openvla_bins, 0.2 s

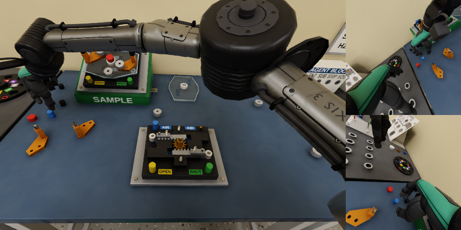R -346 -35 464, -12 71 70, -80 -49 36, 29, tips 15 25 124, 23 69 125, 6 69 125, -10 40 66, -21 39 60. L -453 1 292, -6 73 69, 10 69 -72, 96, tips 15 12 123, 21 -106 124, 4 -106 125, -13 -107 122, -28 -104 102. Base. Head -16 32. Camera 379, 6 -73 -69

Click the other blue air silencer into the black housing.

120 135 139 127 133 130 78 128 128 128 128 128 128 128 128 128 128 128 128 128 128 128 128 128 128 128 128 128 255 128 128 128 128 128 128 128 128 128 128 128 128 128 128 128 128 128 128 128 128
